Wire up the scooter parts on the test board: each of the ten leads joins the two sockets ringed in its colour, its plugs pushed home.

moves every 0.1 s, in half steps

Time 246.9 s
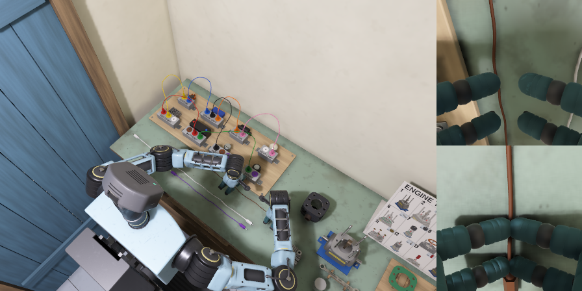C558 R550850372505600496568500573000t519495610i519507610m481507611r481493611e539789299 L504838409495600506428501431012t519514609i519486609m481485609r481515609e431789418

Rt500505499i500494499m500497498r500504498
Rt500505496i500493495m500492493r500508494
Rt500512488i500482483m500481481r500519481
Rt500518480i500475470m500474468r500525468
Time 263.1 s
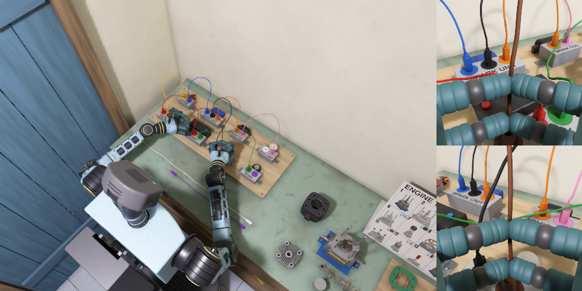C558 R493821457514521597599500486000t519493607i519506608m481507608r481494608e493820328 L456822488591521536537500407000t519508607i519494607m481493608r481506608e354809411

Rt500490501i500510501m500510500r500489500 Lt500509502i500489502m500490501r500510501
Ri500508502m500509502r500492502 Li500492502r500508502
Rt500498501i500503501m500504501r500497501 Lt500502501m500497501r500503501
Rm500501500 Li500499500
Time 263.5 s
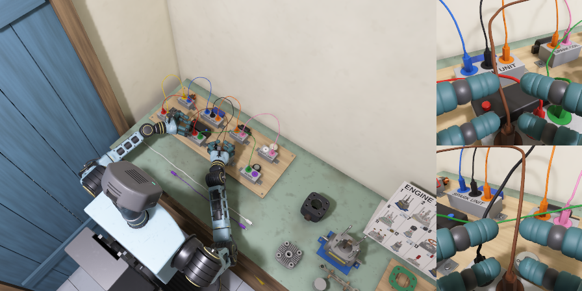C558 R493821457514521597599500486013t519485609i519515609m481515609r481485609e493820328 L456822488591521536537500407014t519515610i519485609m481485609r481515609e354809411

R500490487m500499500 L490490494t500499500
R496474466 L470474486502498499500
R495460448496498497500 L452460482503492510500
R498454440486492494500e563490469 L445454481509486525500
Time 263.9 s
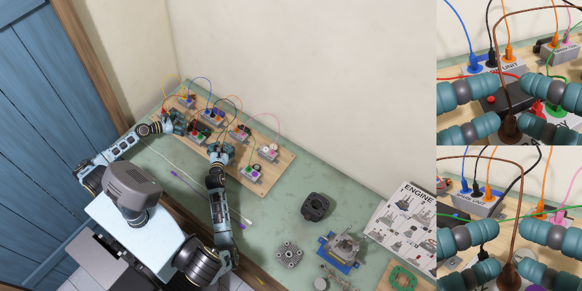C558 R493817452513522597599499487013t519486609i519515609m481515609r481485609e494821325 L450818487589524539539502408013t519514609i519485609m481485609r481514609e349806410

R502456438477484490500 L451454480511480539500
R506462438468478485500 L455458483513474550500
R510468434462474484500 L451462492509468556500
R512472428458472484500 L439468500507462562500
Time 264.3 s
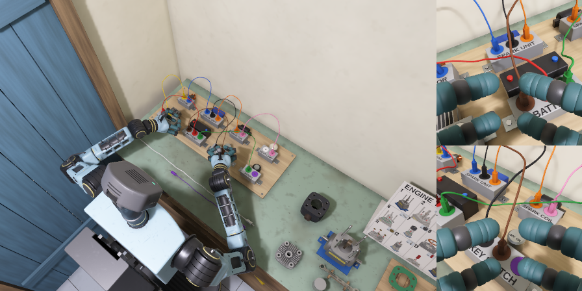C558 R494811441504539592599490500012t519486609i519514609m481514609r481485609e509816321 L442812484573545552548520415013t519514609i519485609m481485609r481514609e340796411

R516476422454470481500 L429474503502464564500
R519482416451468480500 L422480502494470566500
R523490407448466478500 L417490501485480566500
R529498399445464477500 L410498500479492567500
